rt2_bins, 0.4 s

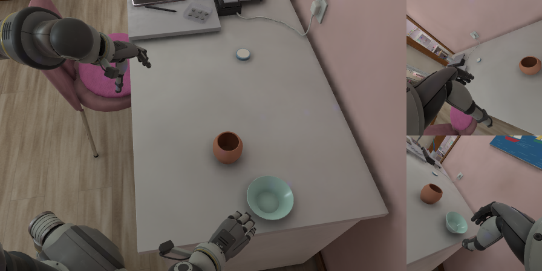R 438 -387 172, 40 -5 -91, 91 -8 40, 43, tips 13 12 105, 18 67 106, 3 68 105, -10 67 102, -23 69 93. L 561 -6 319, 0 0 -100, -100 0 0, 81, tips 13 10 103, 18 -89 104, 3 -90 105, -11 -90 102, -24 -88 86. Camera 239 -457 898, 42 32 -85, 59 -80 -1

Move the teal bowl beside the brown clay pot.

0 175 122 82 125 79 117 143 128 128 128 128 124 128 128 122 128 128 126 128 128 126 128 128 128 128 128 128 128 0 128 128 128 128 128 128 128 128 128 128 128 128 128 128 128
